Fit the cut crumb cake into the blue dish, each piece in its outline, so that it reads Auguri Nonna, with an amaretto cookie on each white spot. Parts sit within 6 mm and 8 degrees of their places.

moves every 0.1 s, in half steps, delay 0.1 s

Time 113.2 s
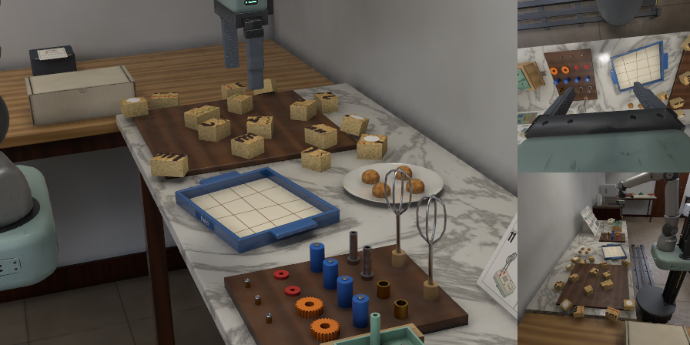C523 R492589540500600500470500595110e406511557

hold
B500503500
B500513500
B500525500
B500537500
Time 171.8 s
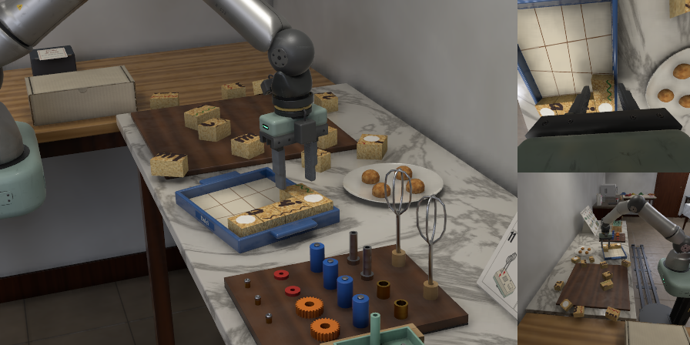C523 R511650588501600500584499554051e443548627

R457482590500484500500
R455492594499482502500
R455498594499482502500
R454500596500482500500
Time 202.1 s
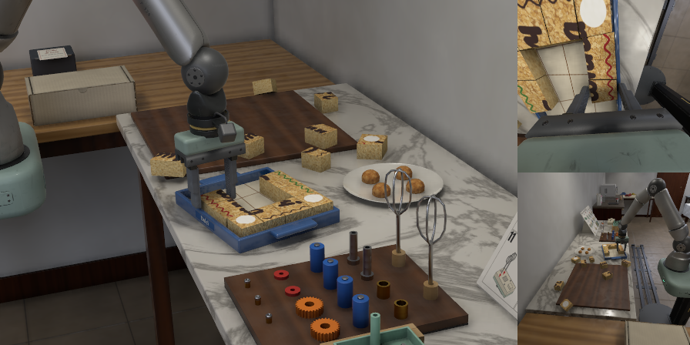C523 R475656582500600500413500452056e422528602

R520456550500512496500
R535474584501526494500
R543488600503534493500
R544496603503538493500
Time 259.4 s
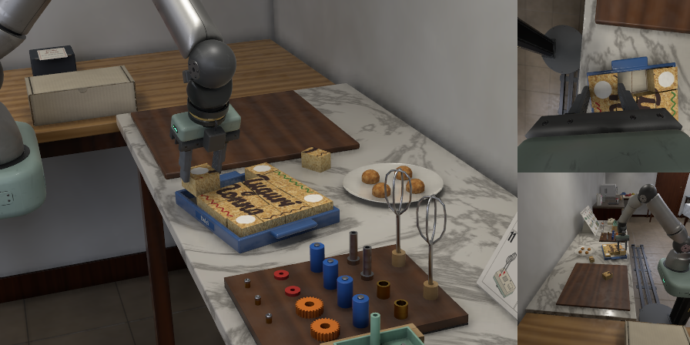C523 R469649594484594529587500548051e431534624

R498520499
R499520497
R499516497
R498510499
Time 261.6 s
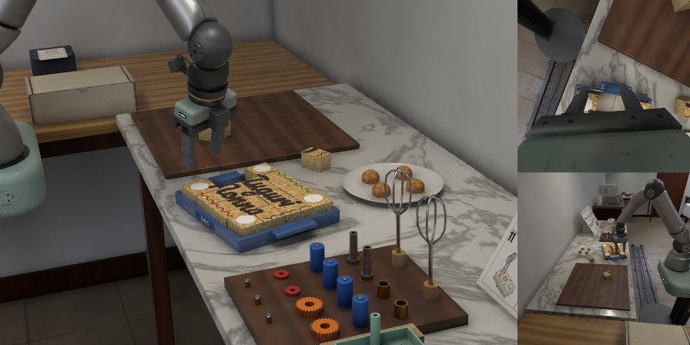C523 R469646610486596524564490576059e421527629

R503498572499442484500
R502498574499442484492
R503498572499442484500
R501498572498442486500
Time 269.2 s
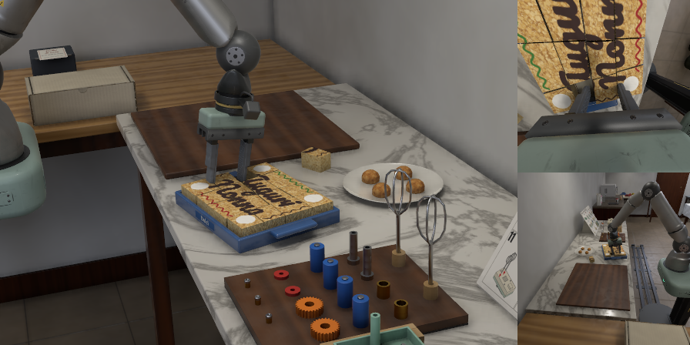C523 R480654600485599492412484456050e428531617

R541462531498528495500
R555476542495548491500e511510536
R563486550496558489500e519518540
R563492550498560490500e521522535
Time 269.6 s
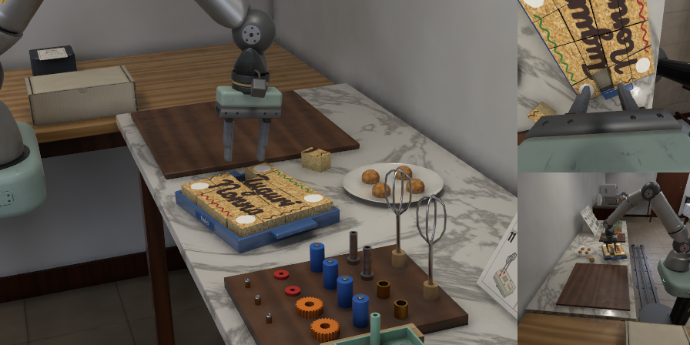C523 R490647608489599494403488480050e427531622

R562498547498560490500e524526534
R563500550501562489507e524528534
R563502550501562489500
R563504550500560491500
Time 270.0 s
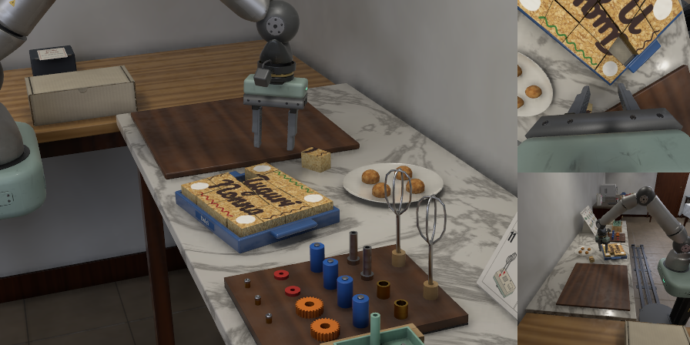C523 R504646619494600498404495527058e432536629

R564506551502560492500
R563508548503556493500
R552516540503536495500
R537524529502514496500
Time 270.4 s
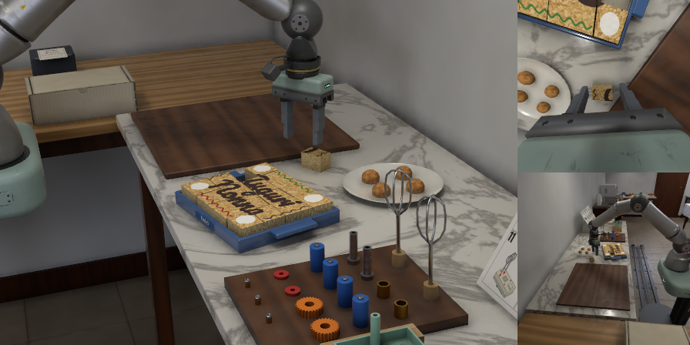C523 R517647629499600500422499562057e439545636

R519516516501504498500
R506504505
hold
hold
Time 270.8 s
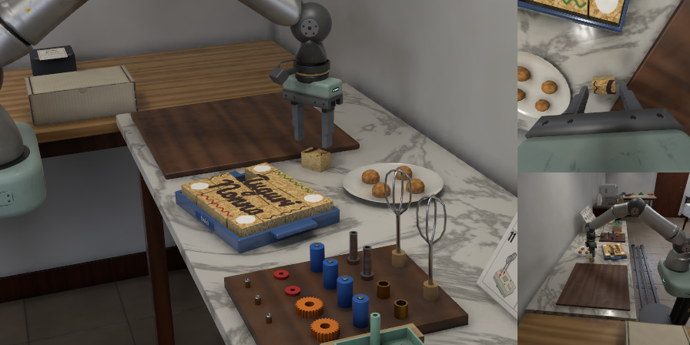C523 R522650633500600501426500567057e442550638

R499518497
R499532497497502501500
R500532500
R499522502
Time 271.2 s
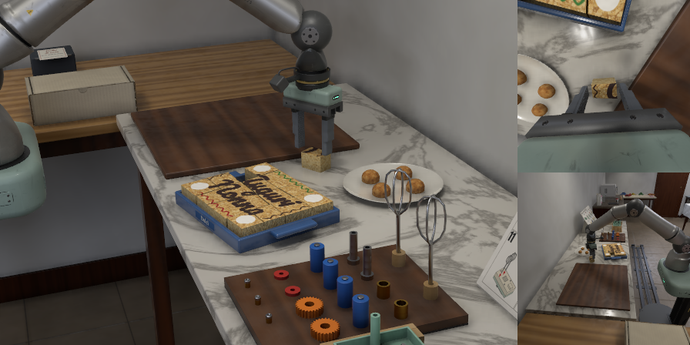C523 R522654632500600500426500568057e443552639

R498512499
hold
hold
R500500500500500500490
hold
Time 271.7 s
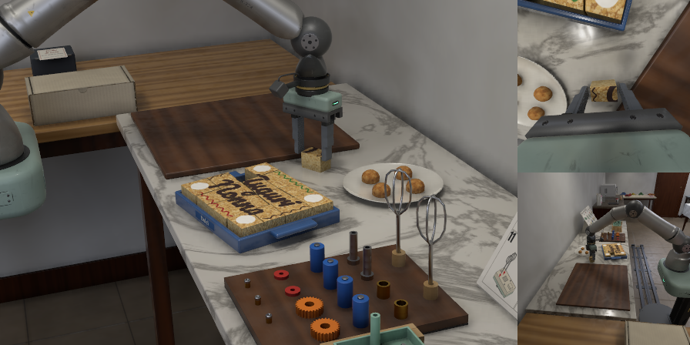C523 R521657632500600500427500568057e444553639

hold
hold
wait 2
R500474500
R499450497500506500500
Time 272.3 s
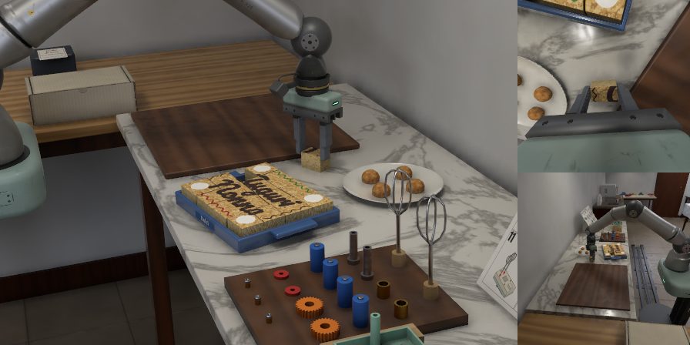C523 R521657632500600500427500568049e444553639

R492446494499530497500
R487460489499554497500
R485472490498564499500e481484522
R486480489498566499500e483490525
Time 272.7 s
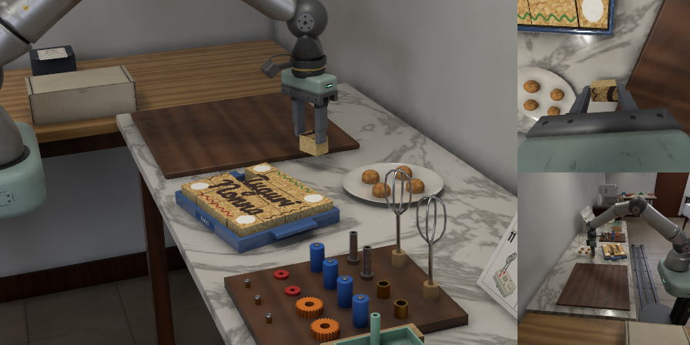C523 R520648632501600499438501579049e439547640

R484486488499566497500e484490524
R483488485499566497500e484490519
R482488487499566497500
R482492487499566497500
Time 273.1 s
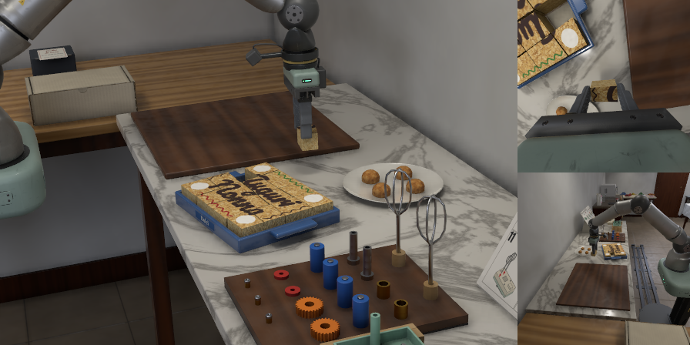C523 R516643628502600498491502600049e436545645

R480492486497566496500
R480494486497566496500
R480496486499564497500
R481496484500566496500
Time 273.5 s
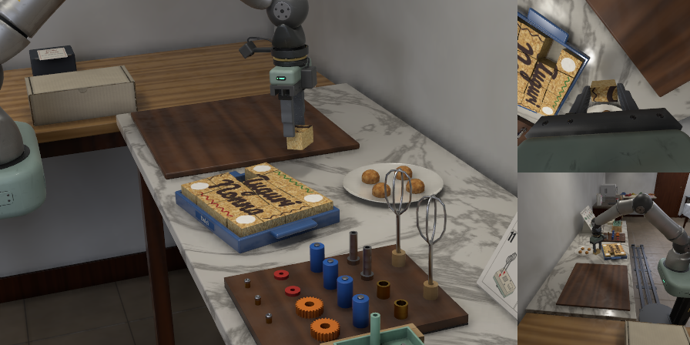C523 R512641625503600495541503591049e432543649

R481496484500566496500e486500524
R480498486500566496500
R480500486500566496500
R481498484501566494500
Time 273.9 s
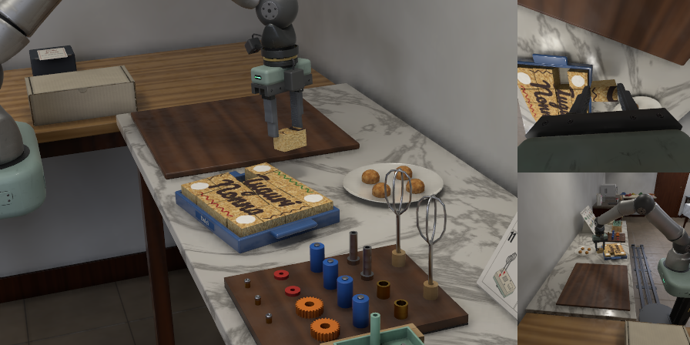C523 R508641622503600495576501565049e429543654

R480500486499566493500
R480500486499566493500
R480500486501564494500
R479500483501564494500e492510525
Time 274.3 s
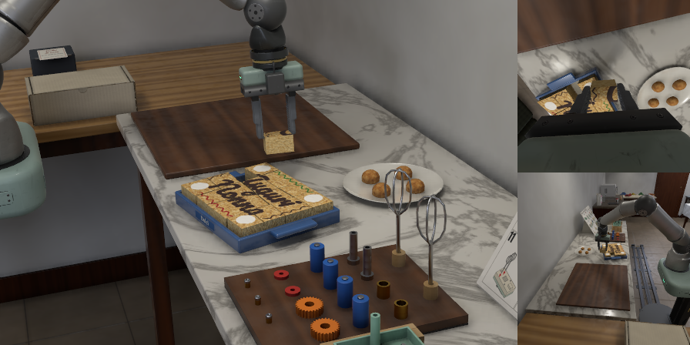C523 R503641619505600492599496513049e427543658

R480500486501566494500e491512527
R480500486502566492500e491512524
R479500483502566492500
R480500486502566492500
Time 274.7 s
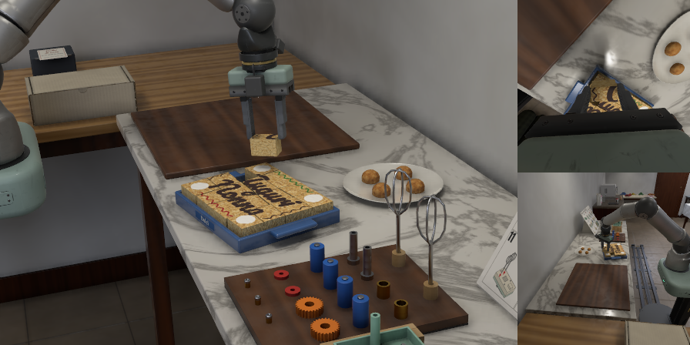C523 R499641615506599491593491463049e425545663

R478502485502564492500
R474504481502562492500
R467508475503544495500
R466512475501524498500
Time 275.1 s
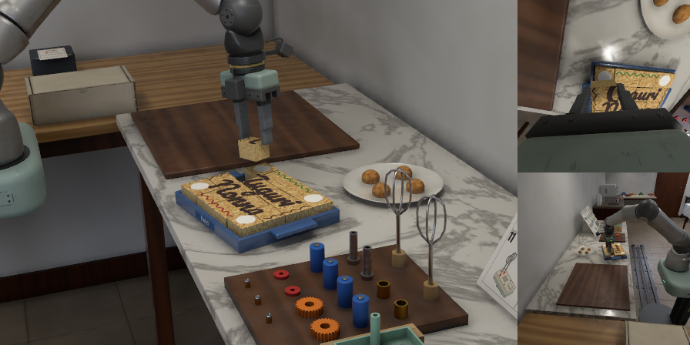C523 R494641612507599489563487423049e423547668

R478508485
R493502497500502500500
hold
hold
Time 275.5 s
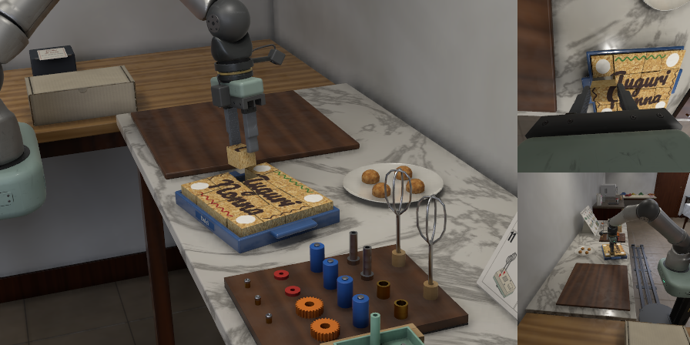C523 R489643608507599489554487417049e422546668

R503500499
R504502497498502499500
R502508496
R501514498e507510503
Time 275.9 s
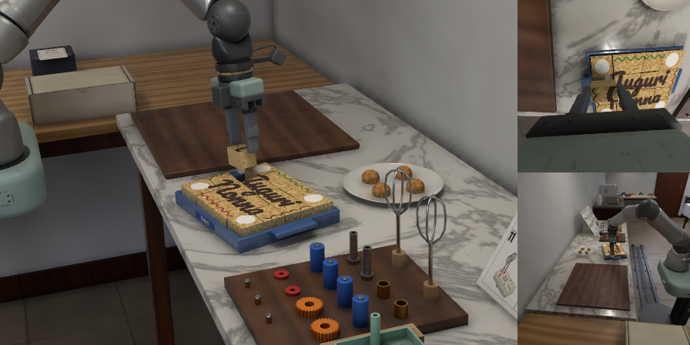C523 R489643608507599488553486417049e422547668

R501518498e510512503
R500522500e511512501
R500522500e509510500
R501520498e510508498
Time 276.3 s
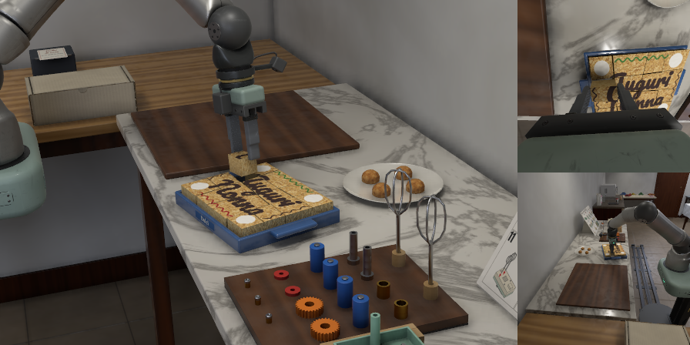C523 R489646608507599488553486416049e424549668

R501518498e510508498
R500520500e509508500
R500520500e509510500
R500516500
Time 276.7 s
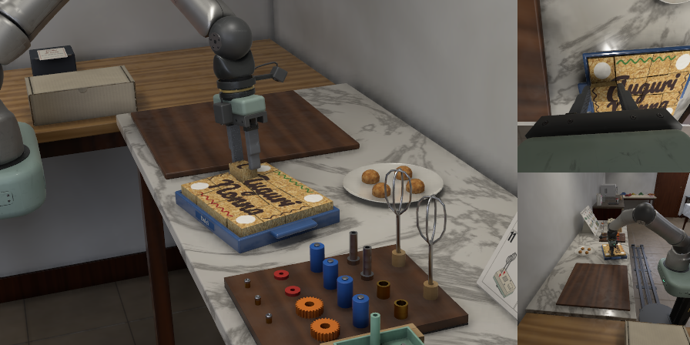C523 R489651607507599488553486416049e426551668

R500510500
R500506500
R500504500
R500502500
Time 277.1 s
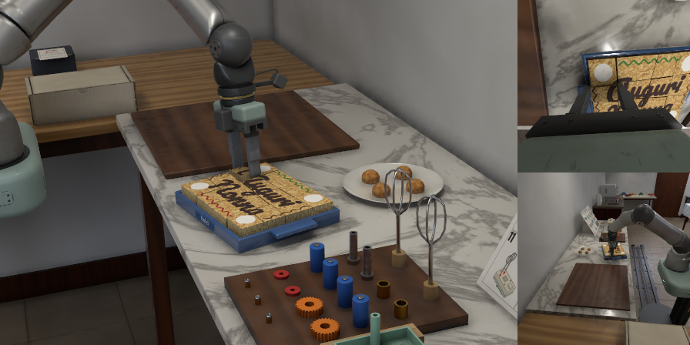C523 R489654607507599488553486416049e427552668

hold
R500500500500500500508
hold
hold
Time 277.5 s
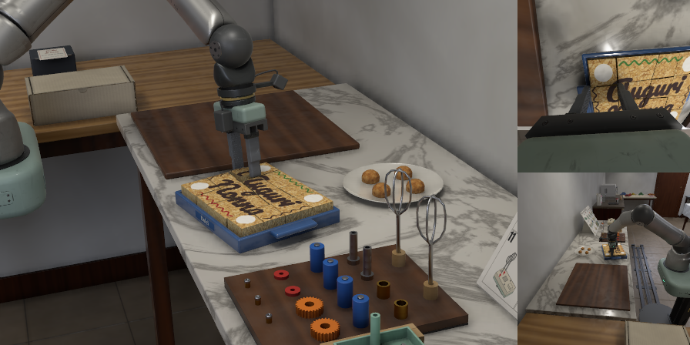C523 R489654607507599488553486416050e427552668

hold
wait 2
R508478502502496501500
R520458505501488503500
R535464506500468504500
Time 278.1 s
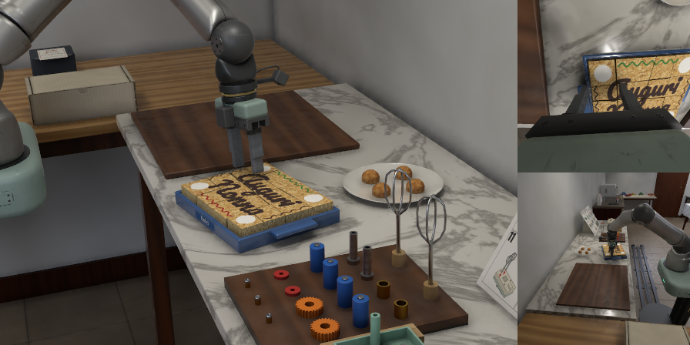C523 R491651608507599489555487418057e427551668

R548480507499446506500
R551490505498436508500
R551492505498436508500e527506471
R552496503500436509500e528510469
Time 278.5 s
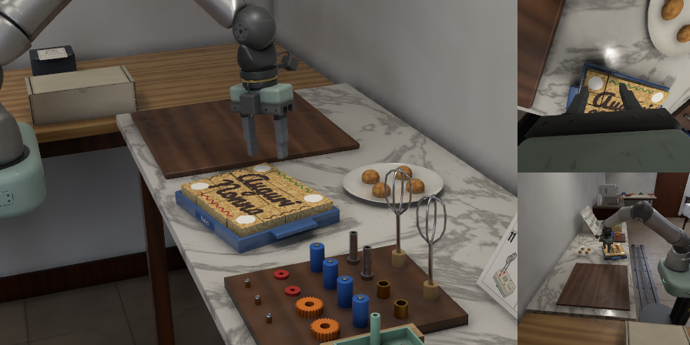C523 R501646609506599491584490447057e430550662

R549498504501434507500e528508465
R549500504502434505500
R549500504501434507486
R550500502499436506500
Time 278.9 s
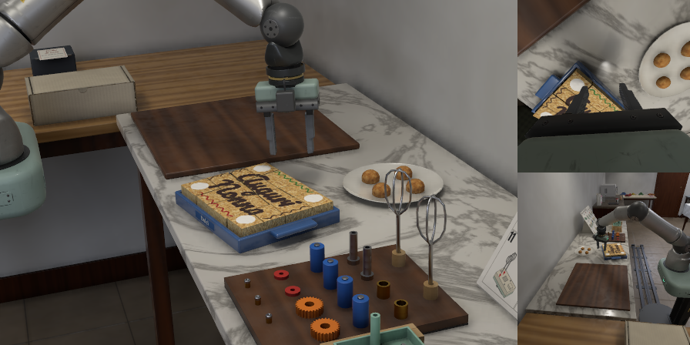C523 R511646610505600493599495488057e436552655

R549500504502436505500
R551500505503436504500
R550502502503436504500
R549502504502434505500e532530466
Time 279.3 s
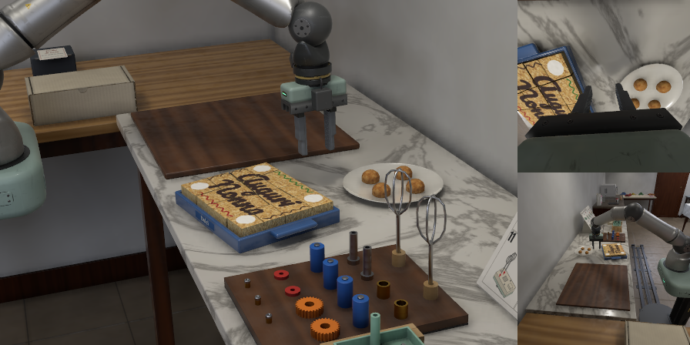C523 R523646611503600496590499543043e443555646

R549502504503434504500e532534466
R549504504503436504500
R550504502503436504500
R552508503504434502500
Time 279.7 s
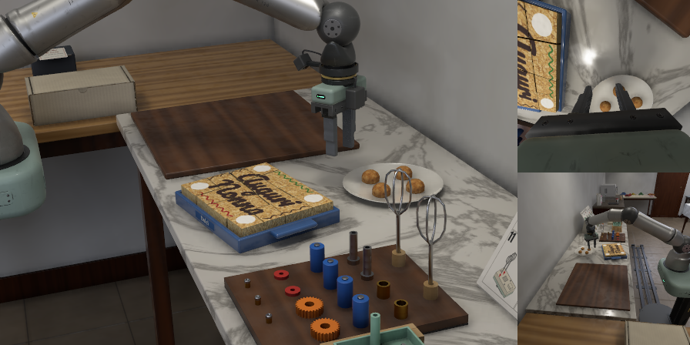C523 R533646611501600498563501577043e450563638

R552514503504438502500
R547524503502458501500
R539534503500480500500
R521522503
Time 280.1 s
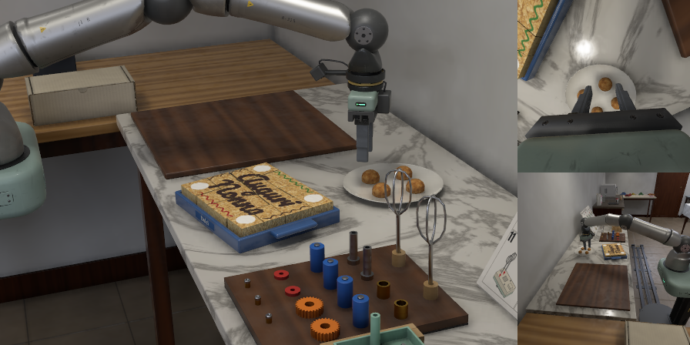C523 R545651612499600500524500597043e457576628

R506508501
R500498500501500498500
R500500500
hold
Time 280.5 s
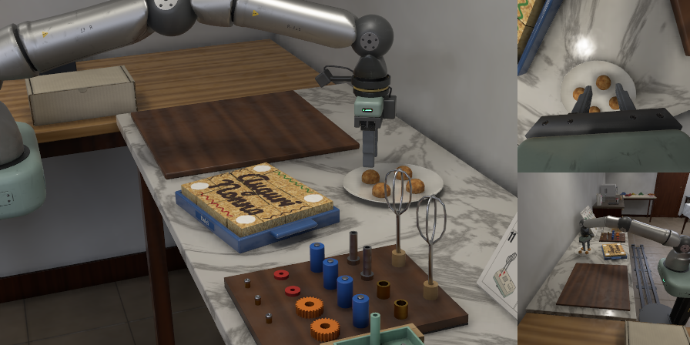C523 R547652612500600500522500598043e459580626

R500502500
R501514498
R501528498
R500534500
R500534500
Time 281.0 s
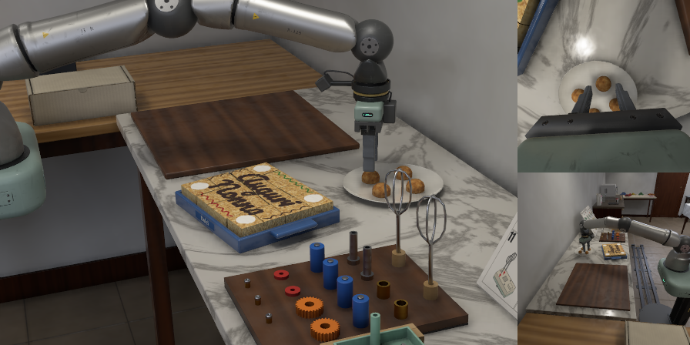C523 R547654612500600500522500598043e459582626

R502528501
R500520500
hold
R500502500
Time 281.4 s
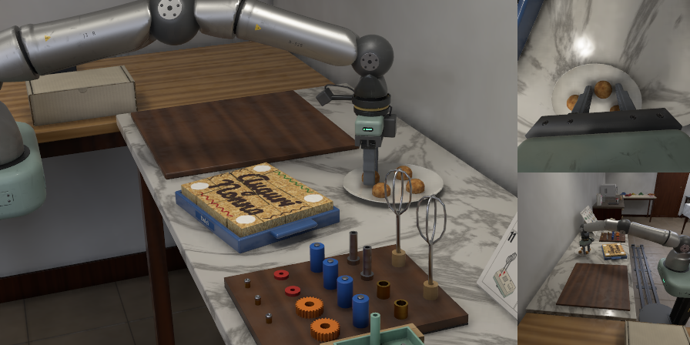C523 R547662612500600500522500598043e460585626

hold
R500500500500500500488
hold
hold
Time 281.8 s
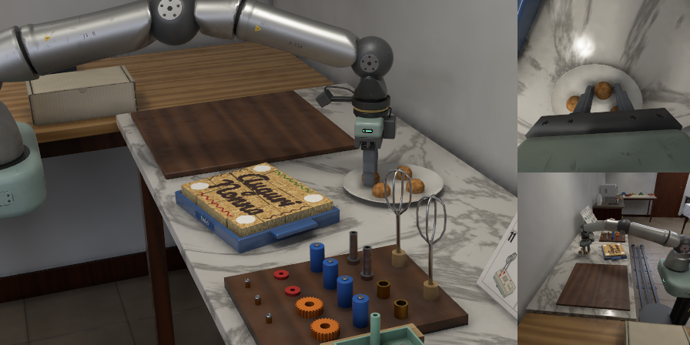C523 R547662612500600500522500598032e460585626

hold
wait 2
R498478499
R492454498
R467442491500496500500
